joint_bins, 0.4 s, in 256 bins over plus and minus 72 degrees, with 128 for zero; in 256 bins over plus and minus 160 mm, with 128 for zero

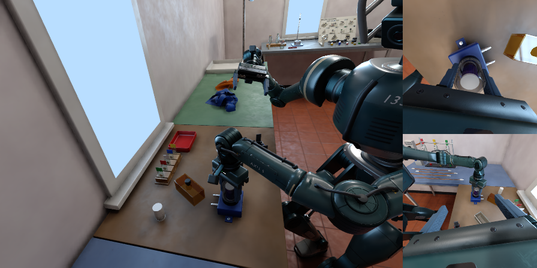R joints -8 53 55 127 -55 89 -43, 307 -309 304, 44 81 -38, 90 -37 25, 110. L joints 76 -2 -74 64 70 -98 -93, 503 -59 68, 1 0 -100, 40 -92 0, 52. Torso joints 298. Base. Camera 669 368 603, -18 -82 -54, -96 28 -10

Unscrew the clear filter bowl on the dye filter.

128 128 128 128 128 128 128 255 125 126 134 126 122 124 206 95 129 128 128 128
